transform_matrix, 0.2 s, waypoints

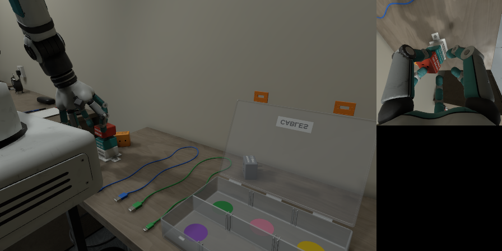R 412 289 871, 31 -4 -95, -18 98 -10, 59, tips 0 -38 146, 36 -12 147, 22 30 146, -22 30 147, -36 -12 146. Base. Camera 14 -338 1120, 77 54 -35, 56 -83 -4
matrix: -0.934 -0.177 0.310 0.412 -0.199 0.979 -0.041 0.289 -0.296 -0.100 -0.950 0.871; gripper: 0.059; thumb: 0.000 -0.038 0.146; index: 0.036 -0.012 0.147; middle: 0.022 0.030 0.146; ring: -0.022 0.030 0.147; little: -0.036 -0.012 0.146
base: 0.000 0.000 0.000

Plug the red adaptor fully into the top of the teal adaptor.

matrix: -0.935 -0.177 0.308 0.412 -0.199 0.979 -0.039 0.288 -0.294 -0.098 -0.951 0.859; gripper: 0.060; thumb: 0.000 -0.037 0.147; index: 0.036 -0.012 0.146; middle: 0.021 0.030 0.146; little: -0.036 -0.012 0.147
